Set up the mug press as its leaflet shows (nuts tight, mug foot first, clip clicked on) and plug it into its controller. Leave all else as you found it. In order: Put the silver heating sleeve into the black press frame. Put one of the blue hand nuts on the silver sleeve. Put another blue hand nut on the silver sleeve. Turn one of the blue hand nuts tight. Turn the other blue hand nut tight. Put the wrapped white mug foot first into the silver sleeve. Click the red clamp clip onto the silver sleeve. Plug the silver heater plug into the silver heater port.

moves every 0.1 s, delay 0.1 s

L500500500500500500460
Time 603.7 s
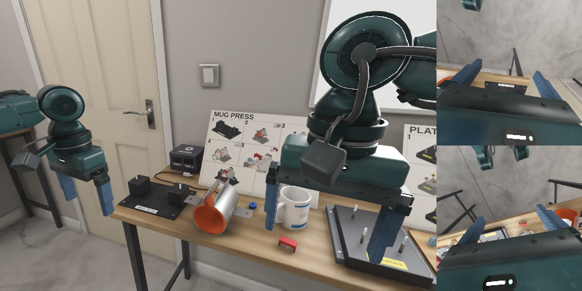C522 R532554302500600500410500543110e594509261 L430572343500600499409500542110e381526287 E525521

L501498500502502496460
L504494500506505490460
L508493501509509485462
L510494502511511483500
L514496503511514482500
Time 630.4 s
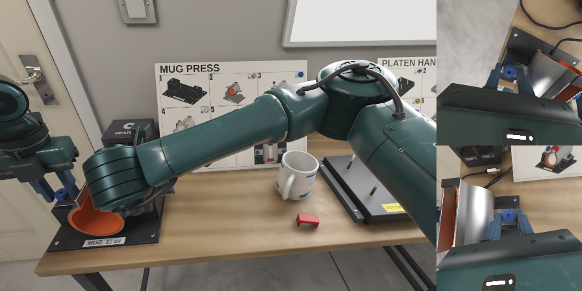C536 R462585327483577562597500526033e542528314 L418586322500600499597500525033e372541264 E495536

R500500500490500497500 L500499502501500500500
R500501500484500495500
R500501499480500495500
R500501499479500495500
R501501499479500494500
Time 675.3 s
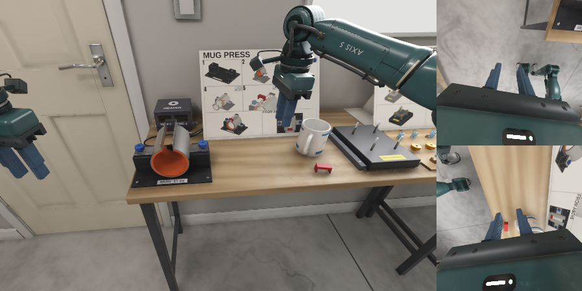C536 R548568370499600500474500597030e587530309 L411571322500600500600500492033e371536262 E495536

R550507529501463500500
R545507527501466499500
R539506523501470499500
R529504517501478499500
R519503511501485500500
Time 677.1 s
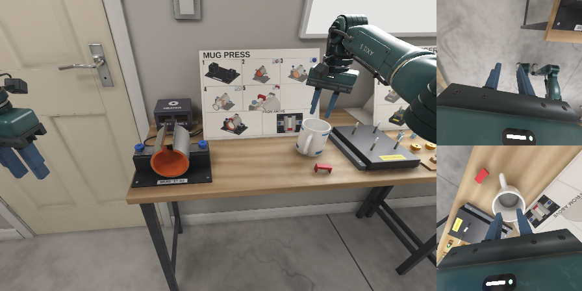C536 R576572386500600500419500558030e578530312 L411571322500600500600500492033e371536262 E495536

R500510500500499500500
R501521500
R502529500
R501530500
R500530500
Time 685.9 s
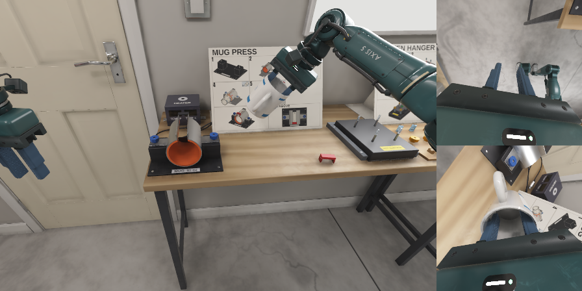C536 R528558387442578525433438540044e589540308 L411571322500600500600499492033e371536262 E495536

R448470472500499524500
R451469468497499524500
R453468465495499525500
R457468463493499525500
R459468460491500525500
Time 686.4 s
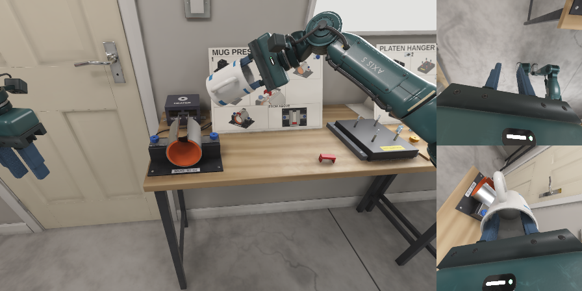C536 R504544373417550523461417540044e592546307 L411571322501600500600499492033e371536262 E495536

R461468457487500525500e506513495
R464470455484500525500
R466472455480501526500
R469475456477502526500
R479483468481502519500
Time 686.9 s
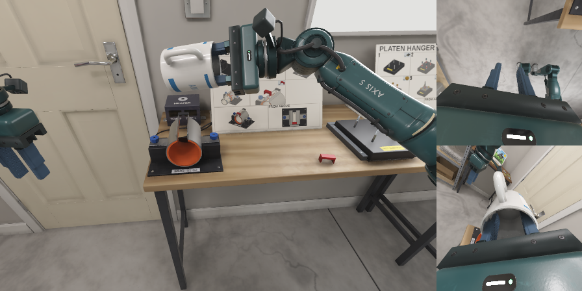C536 R484528351402513517500421561044e594553305 L411571322500600500600500492033e371536262 E495536

R490492483487501511500
R494497492491501507500
R494498493492502506500
R494498492492502505500
R495497492492501505500
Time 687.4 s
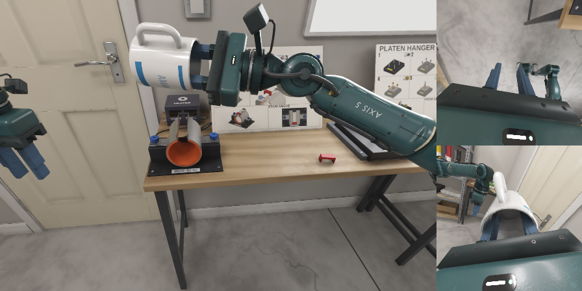C536 R477524341402495519519440578044e596552304 L411571322500600500600500492033e371536262 E495536

R494498491491501506500
R491498489491501506500e505459498 Le500500499
R492498489491501506500e503438495
R494501491487503507500e498433492
R495506495482506508500e491448494
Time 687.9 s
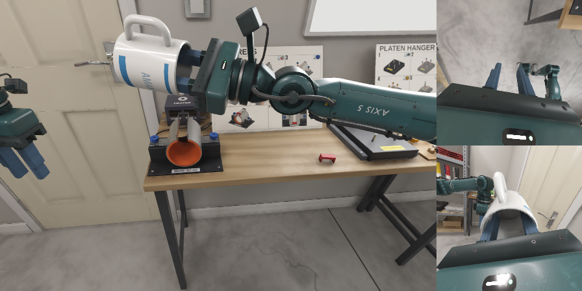C536 R473523336404487523527458587044e598528302 L411571322500600500600500492033e371536262 E495536

R493509495480507508500e485467499
R491512495479507508500e483479503
R490523497474511508500e477484507
R491536501469515508500e471490511
R493546504471518505500e468497514
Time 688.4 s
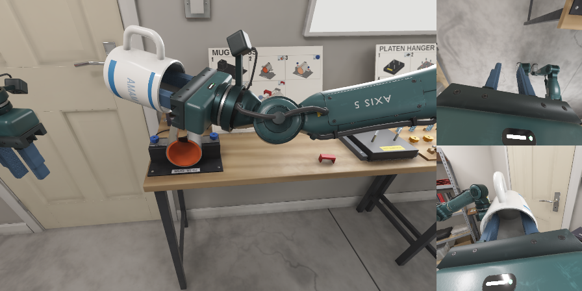C536 R469530334410485541542495591044e590517303 L411571322500600500600500492033e371536262 E495536

R496550506475518502500e467504515
R499551507479518499500e467507514
R502551507483519497500
R505551507487520494500
R507550508491520493500
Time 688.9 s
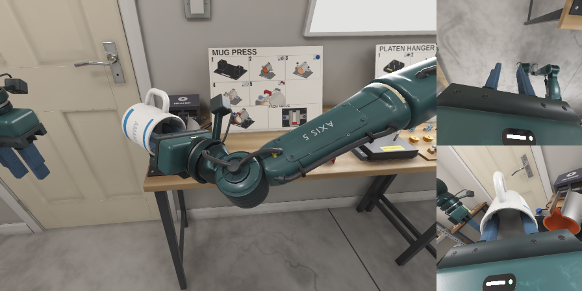C536 R468559337433510573572533562044e569521312 L411571322500600500600500492033e371536262 E495536

R510547509495520492500
R512544509499520490500e463520507
R513539510504521489500e461520505
R512531510509520489500
R511523511513518489500
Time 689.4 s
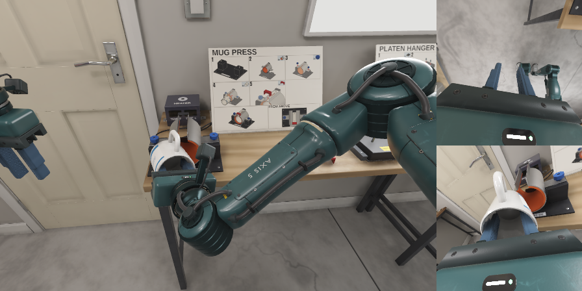C536 R474582342467521592594520529044e550532315 L411571322500600500600500492033e371536262 E495536

R510516512516516489500
R506509512515512491500
R502505510512508494500
R500502506507504497500
hold
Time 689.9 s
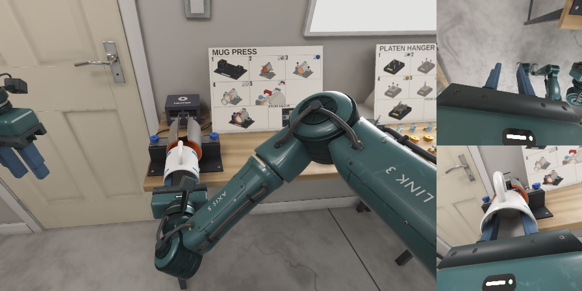C536 R478588348491501600600500509044e537540314 L411571322500600500600500492033e371536262 E495536

hold
hold
hold
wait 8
R500500501501500500500
R501500505502500499500
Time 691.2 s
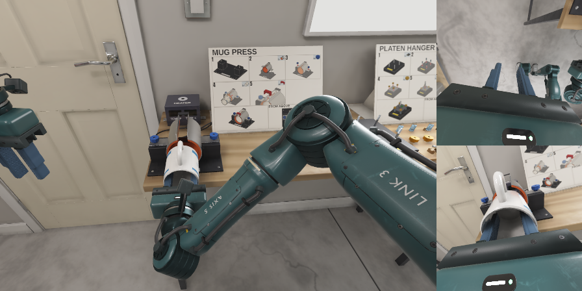C536 R478588348491501600600500509044e537540314 L411571322500600500600500492033e371536262 E495536

R502500509503500498500
R501499512
R500499512
R499498513
R499499514
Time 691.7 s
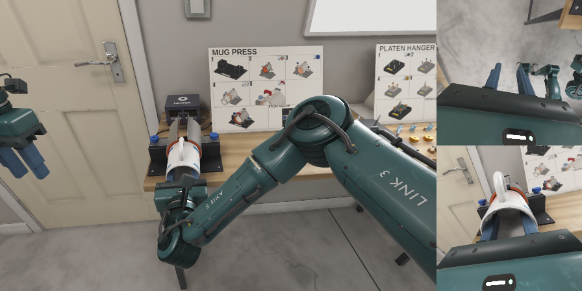C536 R478589353491498600600498509044e537540314 L411571322500600500600500492033e371536262 E495536

R498499518
R498499521
R497499525
R497499527e506508502
R498499528e506508502
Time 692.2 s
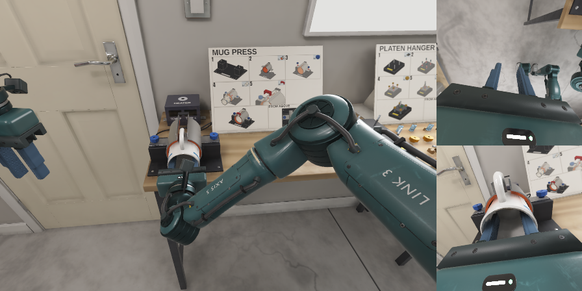C536 R477588364491498600600498509044e538540314 L411571322500600500600500492033e371536262 E495536

R498498529e502505501
R497498527e499504500 Le500500500
R497499524e501508500
R498499518e503510501
R499499513e503509500
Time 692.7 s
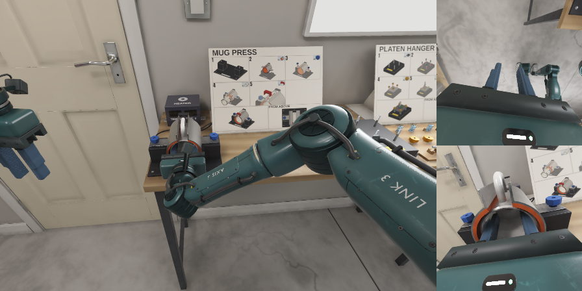C536 R476589378491498600600497509044e540545315 L411571322500600500600500492033e371536262 E495536

R499499506e503505500
hold
hold
hold
R501498506502500501484
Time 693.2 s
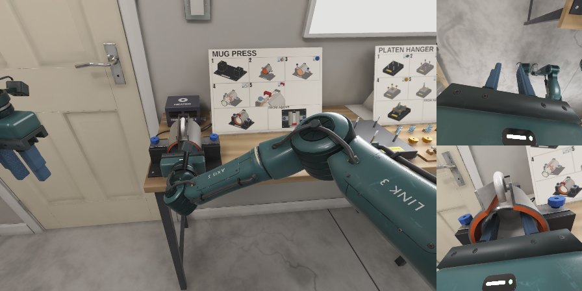C536 R475590380492499600600497508044e541548315 L411572322500600500600500492033e371537262 E495536

hold
R500500504501500500500
hold
hold
R500500499
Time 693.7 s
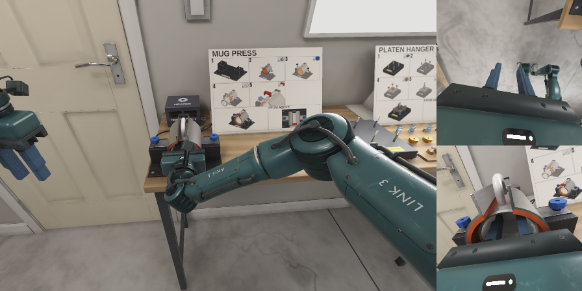C536 R476589381492498600600498508028e541548315 L411572322500600500600500492033e371536262 E495536

hold
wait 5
R499500499
hold
hold
hold
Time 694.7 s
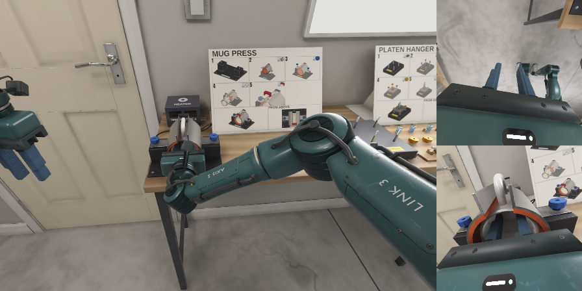C536 R475589381492498600600498508028e541548315 L411572322500600500600500492033e371536262 E495536

R501500488
R502501475
R503501465
R504501459500500500529
R505500456500499501500e503496501
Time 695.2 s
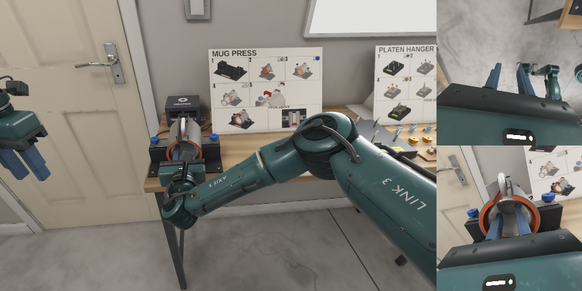C536 R476589369492498600600498508028e542547315 L411572322500600500600500492033e371536262 E495536

R507499457499497503500
R510493469495491509500
R513485483491484516500
R512480491490480519500
R508476491490478519500
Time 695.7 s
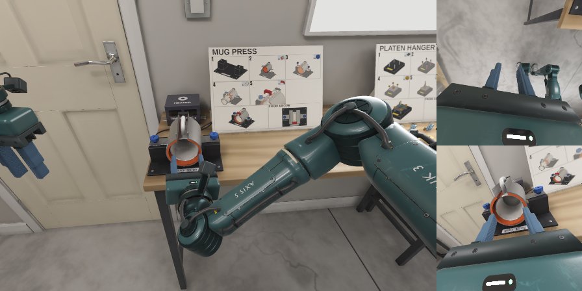C536 R481584353475504597596515524057e552542316 L411570322501600500600499492033e371536262 E495536

R504471488491478519500e553477493
R502469486491478518500e549479489
R501469483492478516500e548482486
R501470481493477513500
R500470478494477510500
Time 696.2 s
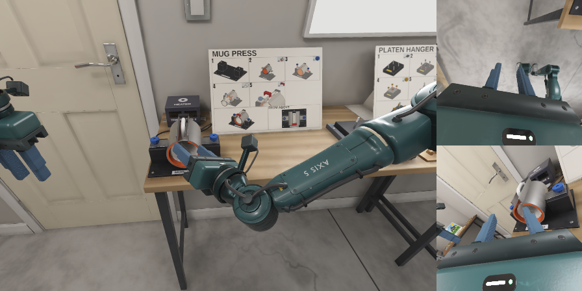C536 R483571346438504578570549553057e579532312 L411572322500600500600500492033e371536262 E495536

R502471477494477508500
R504475476494477504500
R507481478494478500500
R511489482494479495500
R517498487494481490500
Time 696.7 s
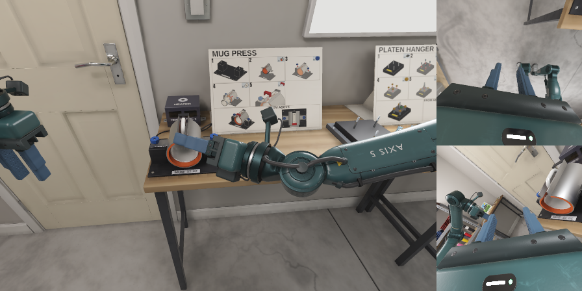C536 R485558333410508543538561569057e604529297 L411572322501600500600499492033e371536262 E495536

R524507497494485485500
R529514506494489482500
R534519514493493480500
R539522520493497479500e506486488
R543522526493501478500
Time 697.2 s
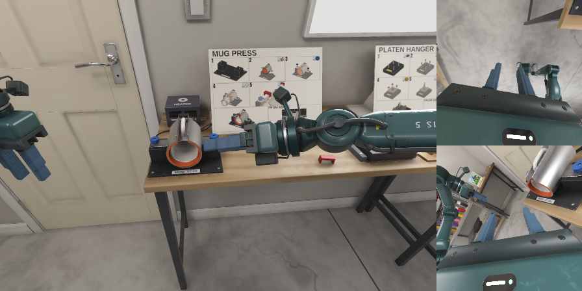C536 R501565337412540525545557569057e613525287 L411572322501600500600499492033e371536262 E495536

R545523529492504478500
R547521530491507479500
R550520531491509479500e496488499
R553518531491510479500e499499501
R554517531491512480500e498503504
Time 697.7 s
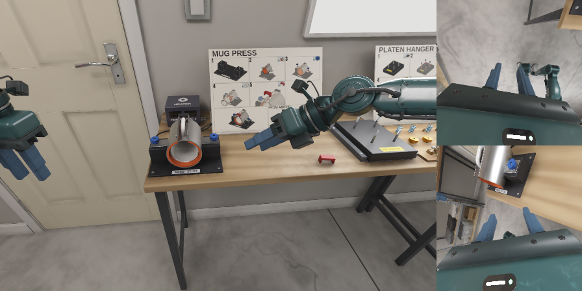C536 R527575352436573524572545553057e613519285 L411572322500600500600500492033e371536262 E495536

R555515529490514481500e496501505
R556513527490515482500e494500507
R557512524489515482500e493500508
R559512522488517482500e491502511
R559512519487518483500
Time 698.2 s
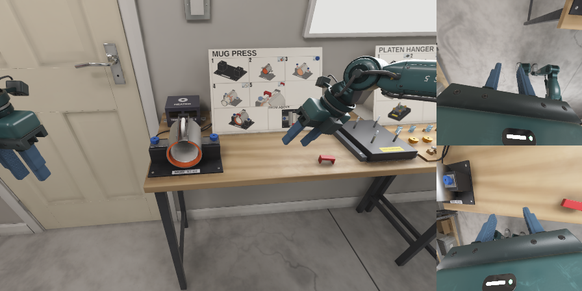C536 R555582364466592521592528527057e611520288 L411572322500600500600500492033e371536262 E495536

R558513516486519483500e486504515
R553514511486519484500e485506516
R544517507487517487500
R529517504491512491500
R516514502495507495500e494511509
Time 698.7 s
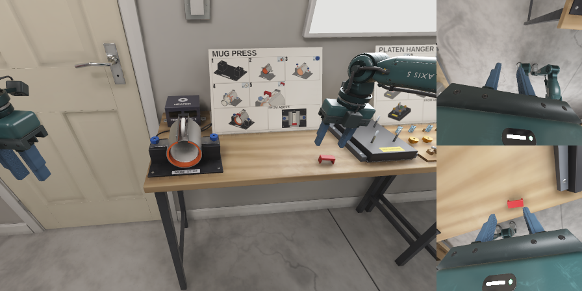C536 R582589370496600504600504491057e604522295 L411572322500600500600500492033e371536262 E495536

R506509500498503497500
hold
hold
R500500500500500500500
hold
hold
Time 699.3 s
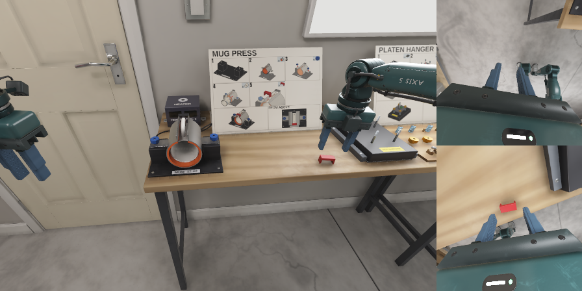C536 R585592370500600501599501487057e603525298 L411572322500600500600500492033e371536262 E495536

hold
R499508501 Le500504500
R499517501
R499524501
R499524500
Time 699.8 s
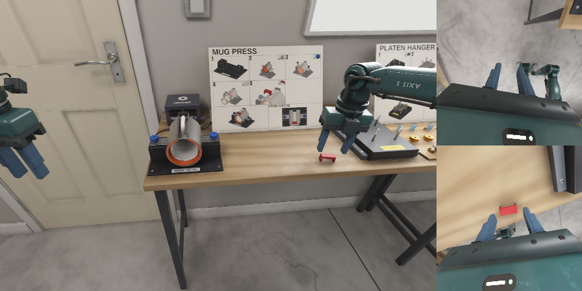C536 R584595370499600500599501487057e603526298 L411570322500600500600500492033e371536262 E495536

R500521500
R500514500
R500507500
hold
hold
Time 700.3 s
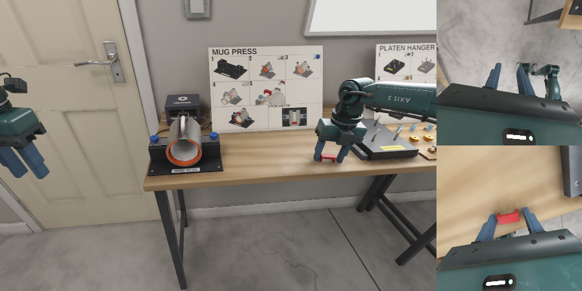C536 R584603370500600501599501487057e602530299 L411570322500600500600500492033e371536262 E495536

R500500500499501500460
R500500500499500500460
R500500500500500500460
R500500500500500500460
R500500500500500500490
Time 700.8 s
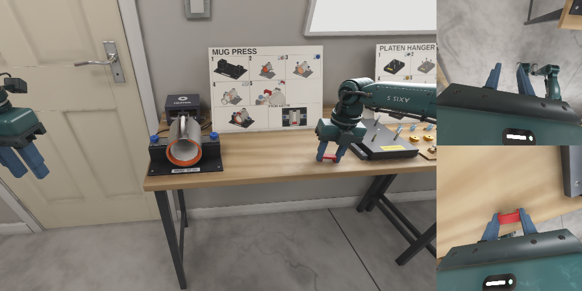C536 R584603370500600500599500487041e602530299 L411570322500600500600500492033e371536262 E495536

R500500500500500500490
R500500500500500500490
hold
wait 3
R500491500
R500481500
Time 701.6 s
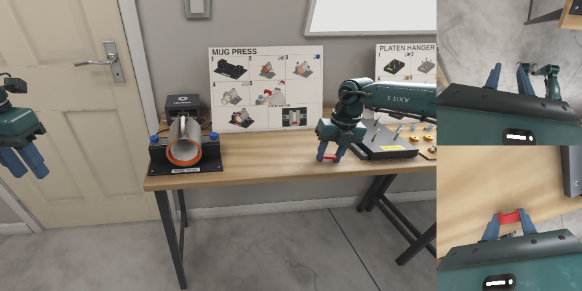C536 R584603370500600500599500487040e602530299 L411570322500600500600500492033e371536262 E495536

R500473500
R500472500
R500476500
R500484500
R500493500
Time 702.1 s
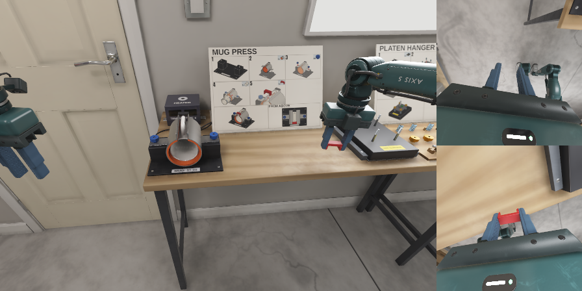C536 R584590370499600500599501486040e603526298 L411570322500600500600500492033e371536262 E495536

R500498500
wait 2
B504500500
B516500500
B532500500
B546500499
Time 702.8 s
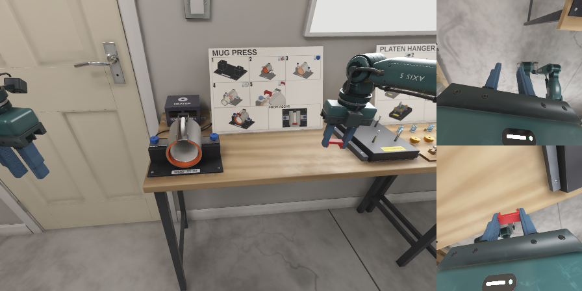C536 R584589370499600500599501486040e602525301 L411570322500600500600500492033e371536265 E495536

B552500499
B550500500
B540500500
B525500500
hold
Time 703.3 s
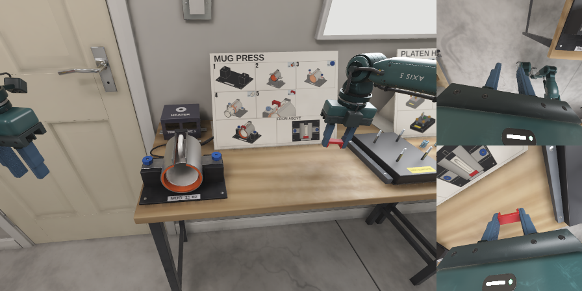C536 R584589370500600500599500486040e602525297 L411570322500600500600499492033e371536261 E495536

hold
hold
hold
hold
hold
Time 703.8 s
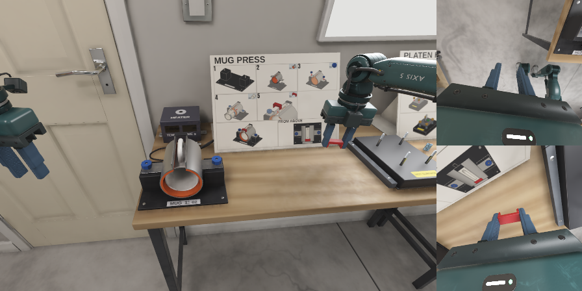C536 R584589370500600500599500486040e602525298 L411570322500600500600500492033e371536262 E495536

R495490498
R488478496500499500500
R480464493500498500500
R475456491500497500500
R469454489500497500500
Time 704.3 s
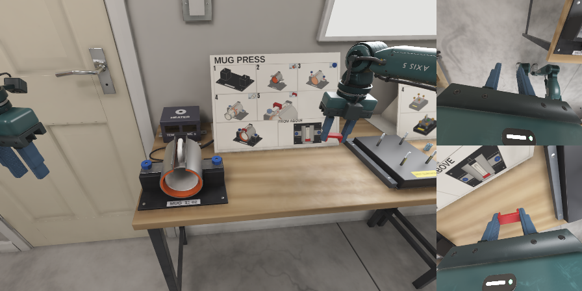C536 R580581368499600500599501488040e602521297 L411570322500600500600500492033e371536262 E495536

R463457487500497500500
R456466485499497500500
R451477483499497500500e484482502
R447488482500497500500
R445495481500497500500
